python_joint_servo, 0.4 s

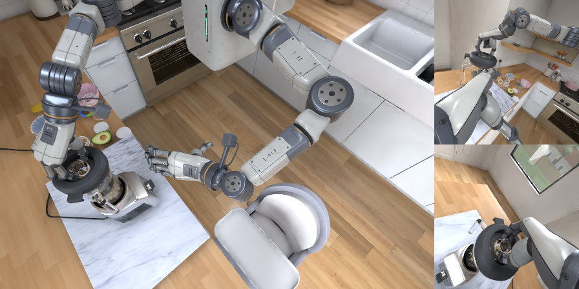R joints 90 -11 -94 40 -108 53 -150, 595 136 1321, 6 -2 -100, 88 47 4, 30, tips 14 22 124, 24 67 126, 5 68 125, -10 43 56, -22 42 51. L joints 36 82 -61 89 -15 64 133, 353 236 1303, -34 -78 -52, -86 48 -17, 96, tips 15 37 106, 21 -130 107, 4 -131 108, -12 -131 104, -31 -125 83. Torso joints 923. Camera 478 535 1825, -34 -38 -86, -77 64 1
right.servo_j([1.574, -0.198, -1.643, 0.705, -1.886, 0.929, -2.613])
right.gripper.move(0.030)
right.move_thumb(0.014, 0.022, 0.124)
right.move_index(0.024, 0.067, 0.126)
right.move_middle(0.005, 0.068, 0.125)
right.move_ring(-0.010, 0.043, 0.056)
right.move_little(-0.022, 0.042, 0.051)
left.servo_j([0.626, 1.439, -1.064, 1.552, -0.270, 1.110, 2.314])
left.gripper.move(0.096)
left.move_thumb(0.015, 0.037, 0.106)
left.move_index(0.021, -0.130, 0.107)
left.move_middle(0.004, -0.131, 0.108)
left.move_ring(-0.012, -0.131, 0.104)
left.move_little(-0.031, -0.125, 0.083)
torso.move(0.923)

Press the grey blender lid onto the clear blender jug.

right.servo_j([1.573, -0.200, -1.644, 0.703, -1.886, 0.927, -2.612])
right.gripper.move(0.043)
right.move_thumb(0.014, 0.017, 0.124)
right.move_index(0.025, 0.074, 0.126)
right.move_middle(0.006, 0.075, 0.125)
right.move_ring(-0.010, 0.041, 0.060)
right.move_little(-0.022, 0.040, 0.054)
left.servo_j([0.627, 1.438, -1.063, 1.551, -0.271, 1.110, 2.315])
left.move_middle(0.004, -0.130, 0.108)
left.move_ring(-0.012, -0.131, 0.105)
left.move_little(-0.031, -0.125, 0.084)
